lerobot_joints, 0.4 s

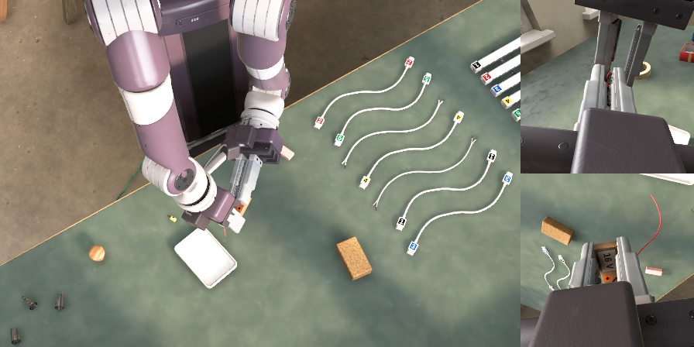R joints 10 34 31 96 60 23 -10, 462 -187 1039, 17 31 -94, -81 -50 -31, 21. L joints -44 77 7 110 3 -100 -21, 436 -156 1061, 76 -65 -6, -63 -69 -36, 7. Torso joints 904. Camera 912 -329 2270, -37 17 -91, 45 89 -2
{"right_j1.pos": 10.4, "right_j2.pos": 33.8, "right_j3.pos": 31.5, "right_j4.pos": 95.8, "right_j5.pos": 59.8, "right_j6.pos": 22.8, "right_j7.pos": -10.2, "right_grip.pos": 22, "left_j1.pos": -44.0, "left_j2.pos": 76.5, "left_j3.pos": 6.9, "left_j4.pos": 110.3, "left_j5.pos": 3.2, "left_j6.pos": -100.1, "left_j7.pos": -20.6, "left_grip.pos": 8, "t1.pos": 903.7}

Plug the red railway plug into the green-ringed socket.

{"right_j1.pos": 10.7, "right_j2.pos": 33.8, "right_j3.pos": 31.1, "right_j4.pos": 96.0, "right_j5.pos": 59.1, "right_j6.pos": 23.4, "right_j7.pos": -9.8, "right_grip.pos": 0, "left_j1.pos": -44.2, "left_j2.pos": 75.6, "left_j3.pos": 6.9, "left_j4.pos": 111.1, "left_j5.pos": 3.6, "left_j6.pos": -99.5, "left_j7.pos": -20.6, "left_grip.pos": 0, "t1.pos": 903.7}
